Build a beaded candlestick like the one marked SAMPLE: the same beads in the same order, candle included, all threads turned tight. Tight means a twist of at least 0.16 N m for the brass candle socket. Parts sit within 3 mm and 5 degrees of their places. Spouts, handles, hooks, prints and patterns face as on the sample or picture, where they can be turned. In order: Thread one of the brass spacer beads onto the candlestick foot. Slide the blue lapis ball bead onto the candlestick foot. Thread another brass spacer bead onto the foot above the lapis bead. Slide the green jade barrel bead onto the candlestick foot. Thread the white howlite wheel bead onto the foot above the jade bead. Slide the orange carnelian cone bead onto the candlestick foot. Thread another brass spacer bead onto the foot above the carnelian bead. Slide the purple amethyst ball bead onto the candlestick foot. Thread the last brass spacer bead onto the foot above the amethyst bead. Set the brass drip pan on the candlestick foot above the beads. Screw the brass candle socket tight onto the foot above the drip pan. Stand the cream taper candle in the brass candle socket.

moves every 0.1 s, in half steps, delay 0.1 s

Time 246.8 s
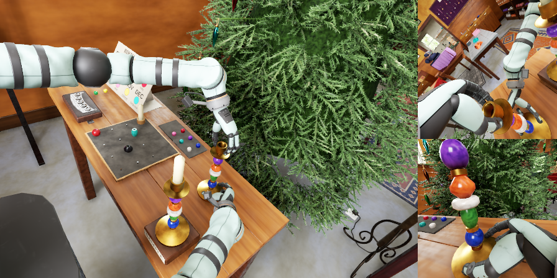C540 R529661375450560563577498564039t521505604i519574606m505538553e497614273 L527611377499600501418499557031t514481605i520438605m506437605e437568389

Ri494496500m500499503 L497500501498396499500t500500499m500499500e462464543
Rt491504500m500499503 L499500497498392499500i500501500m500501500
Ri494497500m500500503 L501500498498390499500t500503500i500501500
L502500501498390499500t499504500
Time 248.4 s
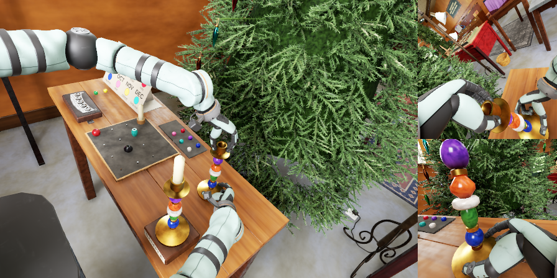C540 R528661375450560563577498563038t521505604i519574606m505537554e497614273 L526612377498600500400498506025t513475605i520439605m505438605e432563395

Rt492511500i495489500 L507498505498608499500t500492498i500503499m500504499
Rt492508500i495491500 L507498503498600499500t500497499i500500501m501500500
Rt492506500i495493500m500500501 L508498501498586499500t499500500i500498501m501498501
Rt492505500i495494500m500499502 L505498498496554498500t499500500i500498500m500497500
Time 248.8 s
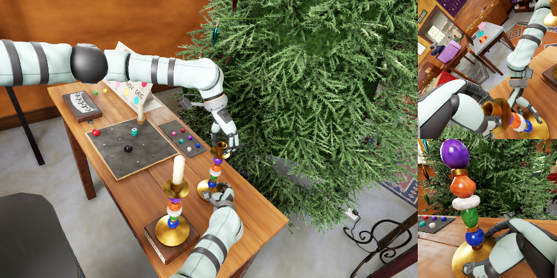C540 R528661375450560563577498563039t521505604i519574606m505538553e497614273 L526611378499600501430498571027t515478605i520439606m506438605e442567385

Rt491504500i494495500m500499503 Lt499500500i500497500m500497501
Rt491503500i494496500m500499503 Lt499500500i500497500m500496500
Ri494497500m500500503 Lt499501499i500497500
Rm500500503 Li500499500m500499500
